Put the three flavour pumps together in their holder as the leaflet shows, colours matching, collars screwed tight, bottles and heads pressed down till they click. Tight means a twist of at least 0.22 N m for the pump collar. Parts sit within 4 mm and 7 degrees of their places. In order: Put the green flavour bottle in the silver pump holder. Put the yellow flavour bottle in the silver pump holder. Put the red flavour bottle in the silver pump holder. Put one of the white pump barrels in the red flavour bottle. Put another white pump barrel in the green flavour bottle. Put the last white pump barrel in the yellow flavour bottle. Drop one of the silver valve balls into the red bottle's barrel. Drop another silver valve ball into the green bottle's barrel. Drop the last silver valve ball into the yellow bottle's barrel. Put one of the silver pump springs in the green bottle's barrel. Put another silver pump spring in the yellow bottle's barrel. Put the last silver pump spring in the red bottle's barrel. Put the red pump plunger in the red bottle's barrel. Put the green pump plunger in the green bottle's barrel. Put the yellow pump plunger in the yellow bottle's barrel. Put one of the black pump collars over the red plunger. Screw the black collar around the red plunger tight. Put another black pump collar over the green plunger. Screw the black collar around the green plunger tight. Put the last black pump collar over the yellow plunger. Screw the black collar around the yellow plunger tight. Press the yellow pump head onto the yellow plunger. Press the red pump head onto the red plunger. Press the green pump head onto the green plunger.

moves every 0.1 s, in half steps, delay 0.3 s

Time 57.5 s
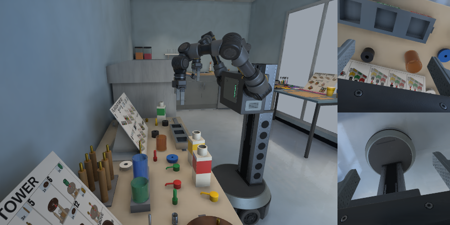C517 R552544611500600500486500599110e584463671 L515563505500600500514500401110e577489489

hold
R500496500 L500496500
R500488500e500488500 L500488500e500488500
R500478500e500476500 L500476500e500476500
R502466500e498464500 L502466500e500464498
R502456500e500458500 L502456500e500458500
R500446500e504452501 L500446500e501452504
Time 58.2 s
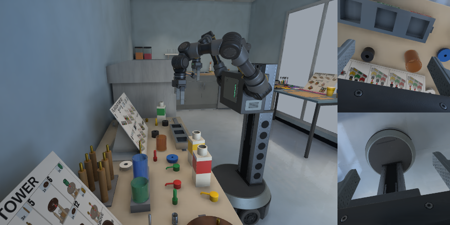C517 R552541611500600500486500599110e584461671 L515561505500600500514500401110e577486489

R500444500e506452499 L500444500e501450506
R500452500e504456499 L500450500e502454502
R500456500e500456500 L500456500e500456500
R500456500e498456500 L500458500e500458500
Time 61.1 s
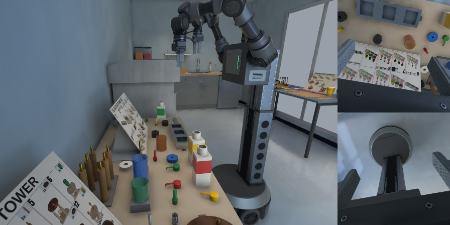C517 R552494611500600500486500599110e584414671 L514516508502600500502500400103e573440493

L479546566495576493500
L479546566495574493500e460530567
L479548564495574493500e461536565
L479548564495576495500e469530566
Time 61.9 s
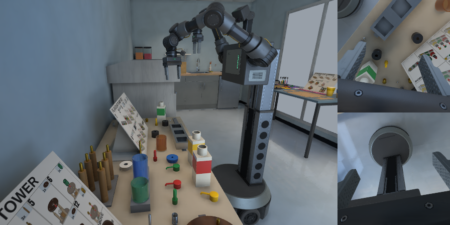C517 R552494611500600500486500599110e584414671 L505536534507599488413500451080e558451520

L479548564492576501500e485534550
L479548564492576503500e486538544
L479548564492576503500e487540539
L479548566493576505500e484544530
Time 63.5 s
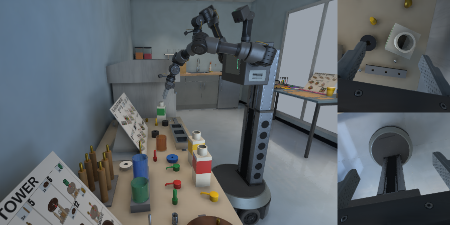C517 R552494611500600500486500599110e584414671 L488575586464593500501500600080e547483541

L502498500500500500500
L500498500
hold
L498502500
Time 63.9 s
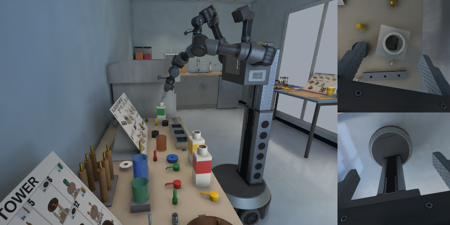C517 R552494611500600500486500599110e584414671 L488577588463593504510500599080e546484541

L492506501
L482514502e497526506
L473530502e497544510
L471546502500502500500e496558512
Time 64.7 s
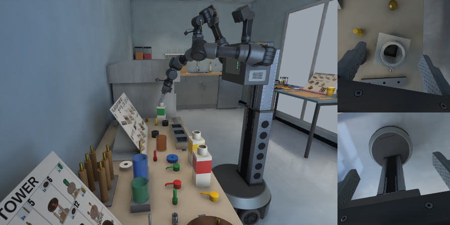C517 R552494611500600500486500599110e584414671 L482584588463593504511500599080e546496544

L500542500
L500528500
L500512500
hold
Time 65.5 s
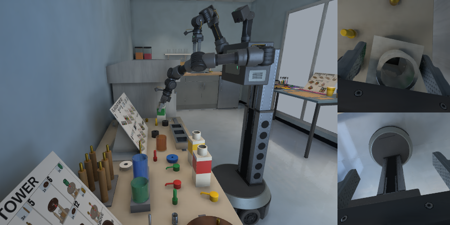C517 R552494611500600500486500599110e584414671 L482599589463593504511500599080e546508546

hold
hold
hold
L500496500
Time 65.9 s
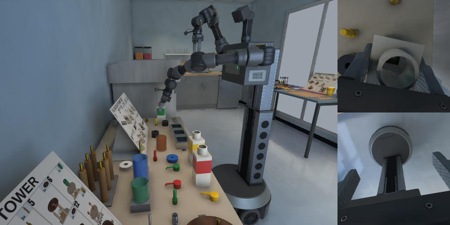C517 R552494611500600500486500599110e584414671 L482599589463593504511500599058e546508546

L502480498
L503462494
L511444475500498500500
L523436451500496500500
L535438424502492500500
L543448405500490498500
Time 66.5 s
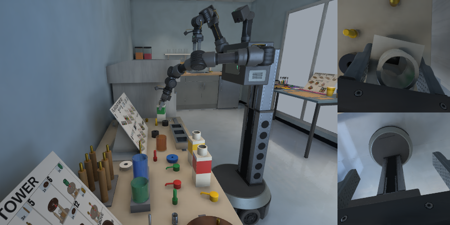C517 R552494611500600500486500599110e584414671 L482594588463593504511500599058e545503542

L551472394500490498500
L554492386500490498500
L556504385500490498500e517486387
L554504384500490500500e525486390
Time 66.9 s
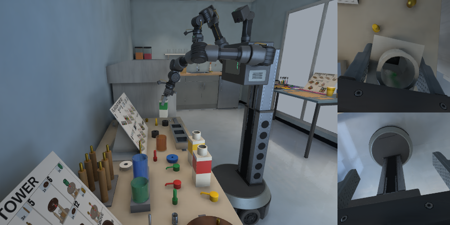C517 R552494611500600500486500599110e584414671 L490582572462593502506500600058e545492519

L554506384500490500500e531492393
L556508385500490498500e536496396
L556506383498490498500
L556504385498490500500
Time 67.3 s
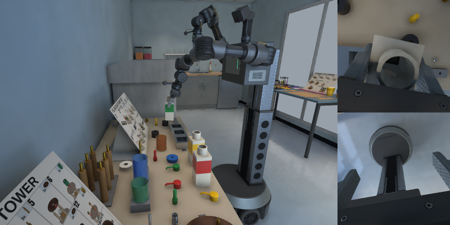C517 R552494611500600500486500599110e584414671 L501582549462592500499500600058e550490496

L551504396500490500500
L545504407500490498500
L531504434
L520502458500496500500
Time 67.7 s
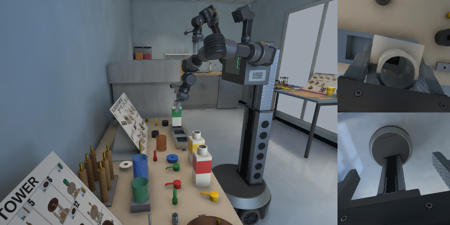C517 R552494611500600500486500599110e584414671 L512583525462593497492500600058e560490475

L508500483
hold
hold
L500500500
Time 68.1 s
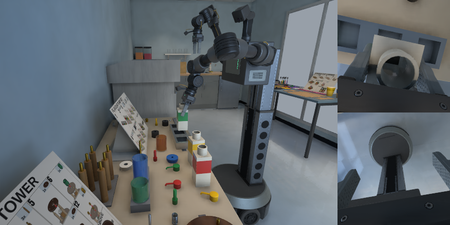C517 R552494611500600500486500599110e584414671 L518584513463593496488499599058e566490466

hold
L490504499
L480508497
L474510496e488502514
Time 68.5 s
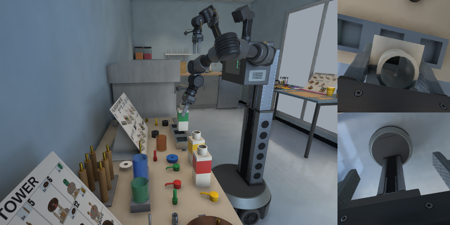C517 R552494611500600500486500599110e584414671 L518584513463593496487500599058e566490466

L474510498e488502514
L482512500
L494514499500500500500
L500516498
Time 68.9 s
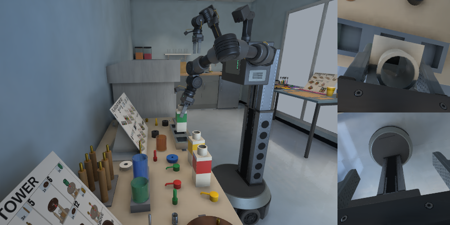C517 R552494611500600500486500599110e584414671 L514586512463593495487500599058e565491468

L502518500
L502514500
hold
hold
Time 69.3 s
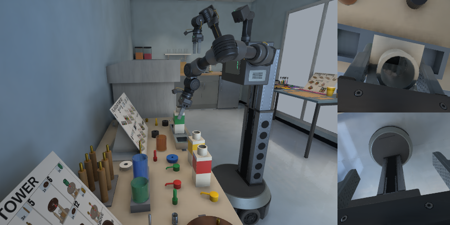C517 R552494611500600500486500599110e584414671 L512589512463593495487500599058e564493469

hold
L500498500
L504482501
L512472502
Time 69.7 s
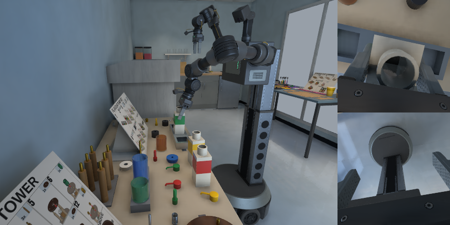C517 R552494611500600500486500599110e584414671 L513589512462592495487500599058e564493469

L520474503
L518484502
hold
hold
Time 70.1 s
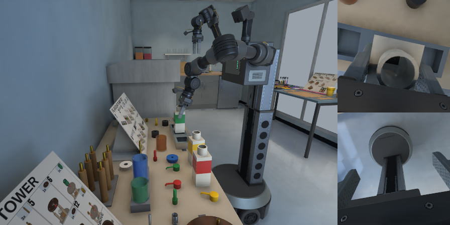C517 R551494611500600500486500599110e584414671 L514585512463593495487500599058e565490468

hold
hold
hold
L490506501
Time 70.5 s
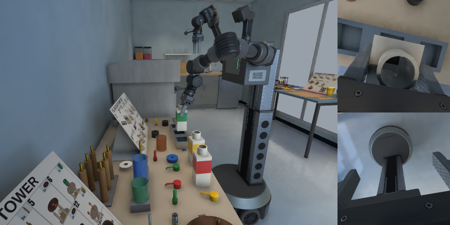C517 R552494611500600500486500599110e584414671 L516584512463593495487500599058e565490467

L482516500
L484520500
L492518499
L498516500
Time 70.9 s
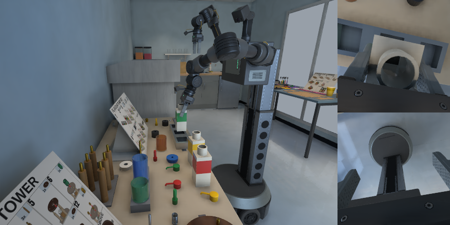C517 R552494611500600500486500599110e584414671 L514585512463593495487500599058e565491468

L502518500
L502512500
hold
hold
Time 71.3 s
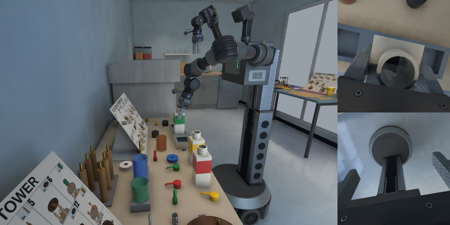C517 R552494611500600500486500599110e584414671 L513589512463593495487500599058e564494469

hold
L502512500
L502526500
L502536500
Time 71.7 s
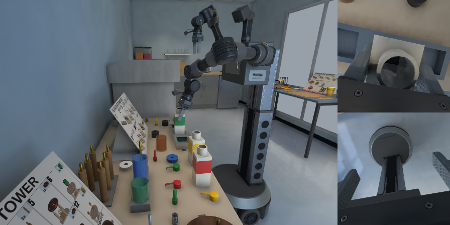C517 R552494611500600500486500599110e584414671 L513590512463593495487500599058e564495469

L500534500
L500528500
L500520500
L500518502
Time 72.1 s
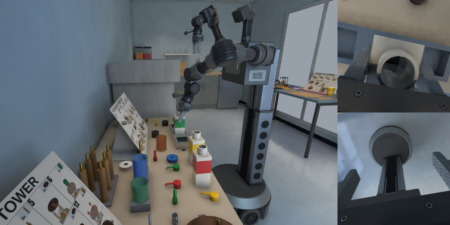C517 R552494611500600500486500599110e584414671 L513596512463593495487500599058e563499469

hold
hold
L500504500e498494502
L500494500
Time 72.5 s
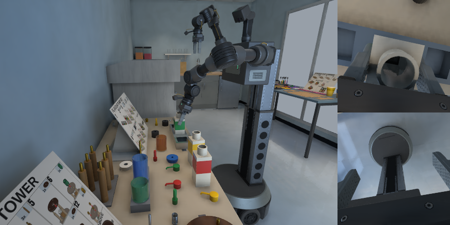C517 R552494611500600500486500599110e584414671 L513597512463593495487500599058e563500469

L500492502
hold
hold
hold
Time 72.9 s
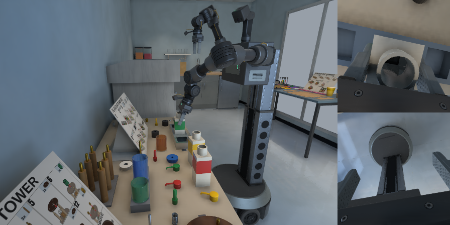C517 R551495611500600500486500599110e584414671 L513597512463593495487500599058e563499469

L500496502
L500500502500500500520
L500502502
hold
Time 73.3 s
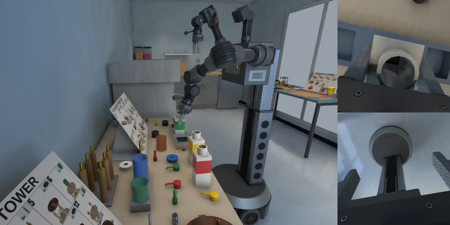C517 R552494611500600500486500599110e584414671 L513597512463593495487500599058e563499469

hold
L500498498
L502480498
L502456500
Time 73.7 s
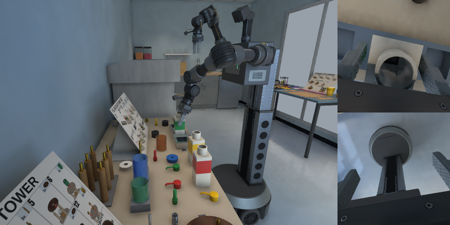C517 R552494611500600500486500599110e584414671 L513598512463593495487500599078e563499470

L500426502
L500410498500500500503
L503416490500500498500
L507438477501498496500
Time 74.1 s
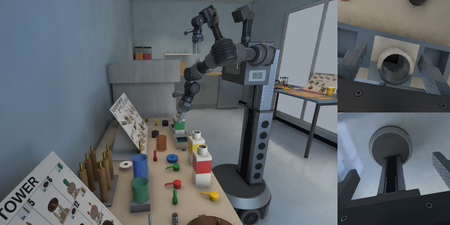C517 R552494611500600500486500599110e584414671 L513589512463593495487500599078e564494469

L513466451501496492500e530470472
L518488426502496488500e540482461
L523500404502496484500
L527502393502494482500
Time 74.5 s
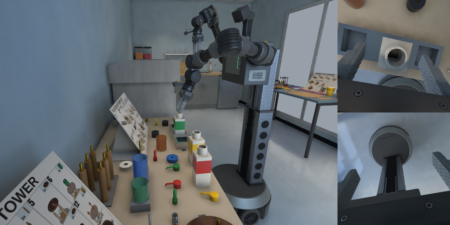C517 R552494611500600500486500599110e584414671 L514576507465593495486500599081e569485464

L530502385502494482500
L530504385502494482500
L530504387502494482500
L530506387502494482500e536498475
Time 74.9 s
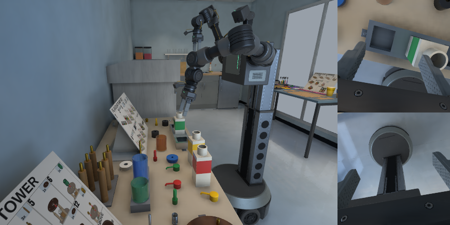C517 R552494611500600500486500599110e584414671 L520576486476597496482500598081e580485454

L530506387502494482500
L528506387502494484500
L527504395502494484500
L525504409502494486500
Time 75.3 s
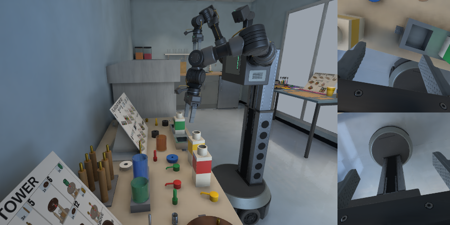C517 R552494611500600500486500599110e584414671 L526577462489599498479500598081e588485448

L517502434501496490500
L510502459501498494500
L504500482
hold
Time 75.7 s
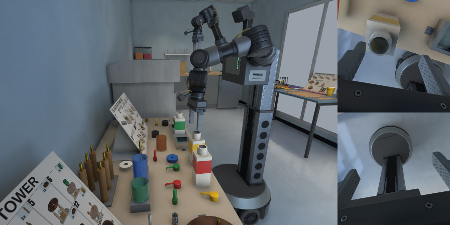C517 R552494611500600500486500599110e584414671 L531578443498600500475500597081e589486447

hold
L500500500
L500502500
L498510500500500498500
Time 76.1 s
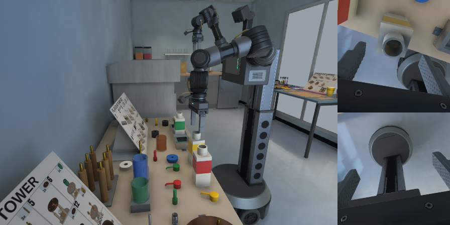C517 R552494611500600500486500599110e584414671 L531578441500600500475500597081e589487447

L498522500
L498540500
L500552500e494538499
L502560500
L500560498
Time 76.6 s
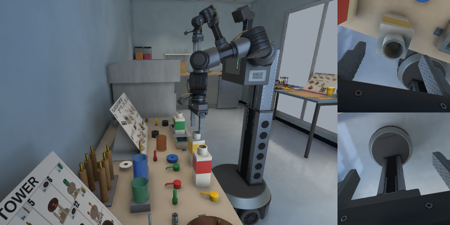C517 R552494611500600500486500599110e584414671 L531581441501600500475500597081e587489448

L500556500
L500550502
L500536502
L500522500
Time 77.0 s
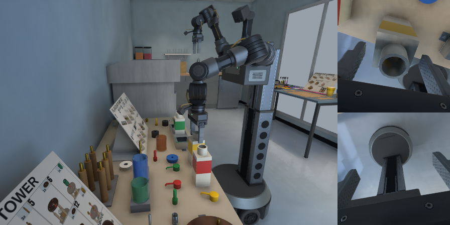C517 R552494611500600500486500599110e584414671 L531593441501600500475500597081e585497448

L500510500
hold
hold
hold
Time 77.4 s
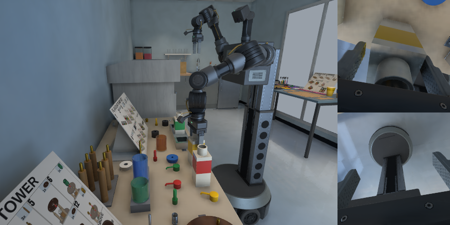C517 R552494611500600500486500599110e584414671 L531600441501600500475500597081e584501449

L500498500500500500468
hold
hold
hold
L500500500
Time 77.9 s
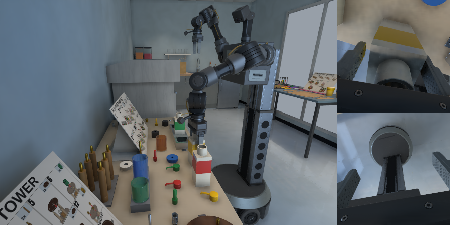C517 R552494611500600500486500599110e584414671 L531600441500600500475500597068e584501449

hold
L500490500
L500472502
L498454518
L492444545500502500500
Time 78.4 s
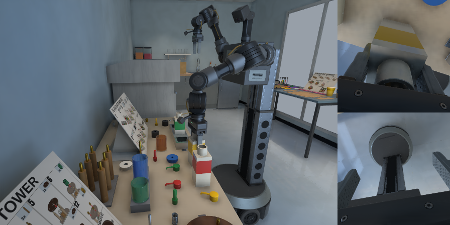C517 R552494611500600500486500599110e584414671 L531600441501600500475500597058e584500449

L486434573
L481426594500504500500
L480420602e479450521
L477418606500504498500
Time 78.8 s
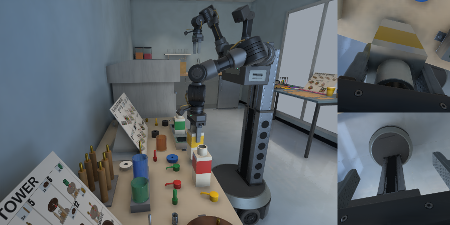C517 R552494611500600500486500599110e584414671 L529589449500600500475500597058e585494449

L480418604500504498500
L479420606502504500500e466438544
L479422606502504500500e465430552
L479424610500504498500e461426563
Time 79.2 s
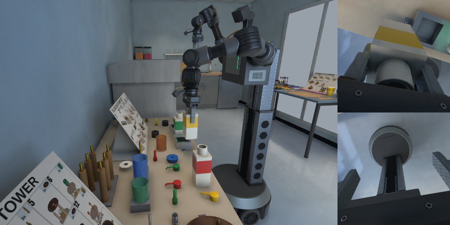C517 R552494611500600500486500599110e584414671 L525573470500600499478501598058e580484454

L478436614500504498500e459442567
L475452622500506500500e454460572
L475474626500506500500e449480576
L474490630e448478588
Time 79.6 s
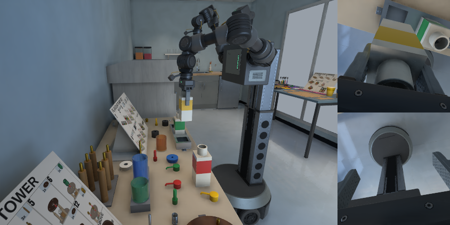C517 R552494611500600500486500599110e584414671 L521558492500600500481500598058e572470466

L475508624502504500500e449486590
L477528612502506500500e453506580
L483558595
L487588569500502500500
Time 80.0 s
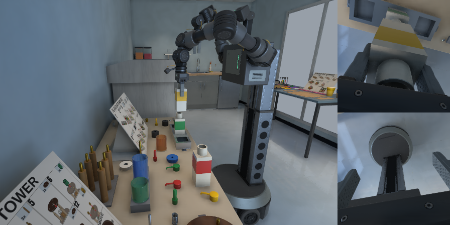C517 R552494611500600500486500599110e584414671 L515555518500600499484501599058e562466483

L489610549
L493612533
L496594526502502502500
L498562516
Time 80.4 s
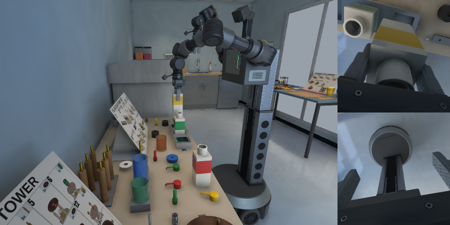C517 R552494611500600500486500599110e584414671 L512571534501600499486501599058e552477496

L499534508
L499512504500500500500
hold
hold
